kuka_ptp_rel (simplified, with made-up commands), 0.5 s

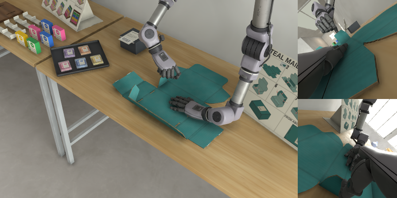R joints -45 10 97 -123 61 65, 64 -124 890, 0 6 -100, 1 100 6, 29, tips 15 16 109, 24 77 109, 5 43 74, -11 40 67, -27 38 60. L joints -16 0 38 -102 63 24, 101 33 767, 0 -41 -91, 1 91 -41, 30, tips 56 -104 74, 30 -144 96, 5 -154 101, -20 -146 96, -44 -122 86. Torso joints 695. Base. Camera 1069 679 1915, -55 -50 -67, -68 73 0

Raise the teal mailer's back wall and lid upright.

R: PTP_REL {A1 0.53, A2 7.04, A3 5.29, A4 0.51, A5 0.88, A6 7.87}
R: GRIP(28.7)
L: GRIP(14.7)
L: SET_index({index_x 0.0, index_y 1.1, index_z 0.0})
L: SET_middle({middle_x 0.0, middle_y 1.0, middle_z 0.4})
L: SET_ring({ring_x 0.0, ring_y 1.0, ring_z 0.5})
